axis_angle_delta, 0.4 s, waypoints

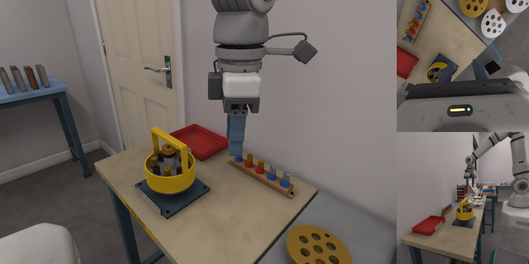R 454 51 1051, 0 -1 -100, -58 -81 0, 46. Base. Camera 227 -193 1243, 47 74 -47, 84 -54 -1

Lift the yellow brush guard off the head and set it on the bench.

position: -1.6 10.5 -2.4; rotation: 0.02 0.00 -1.00 26.4
base: 0.0 0.0 0.0
